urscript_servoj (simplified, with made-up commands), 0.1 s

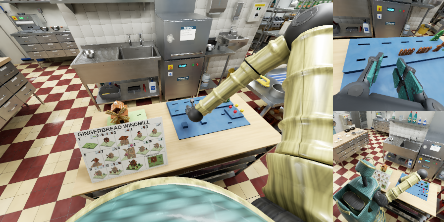R joints 124 30 18 126 21 60 -31, 738 -278 944, 78 -19 -60, -31 -95 -10, 36. Torso joints 716. Base. Head -8 45. Camera 131 -12 1566, 70 -10 -71, -14 -99 0
servoj([2.1685, 0.5259, 0.3216, 2.1997, 0.3599, 1.0472, -0.5382])
rq_move(173)
set_torso([0.716])
set_base([0.000, 0.000, 0.0000])
set_head([-0.1363, 0.7884])

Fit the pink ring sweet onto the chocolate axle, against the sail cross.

servoj([2.1398, 0.6001, 0.2360, 2.1886, 0.1166, 1.0724, -0.5426])
set_torso([0.715])
set_head([-0.1378, 0.7884])
